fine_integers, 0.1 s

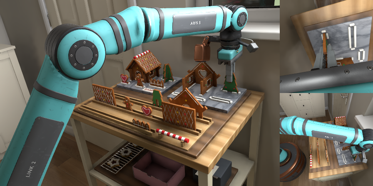R 973 -15 87, 4 1 -100, -96 -28 -4, 7. Camera 238 -586 482, 46 78 -42, 83 -55 -13
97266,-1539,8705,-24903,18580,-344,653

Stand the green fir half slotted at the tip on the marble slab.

97300,-1531,8412,-24963,18627,-183,373
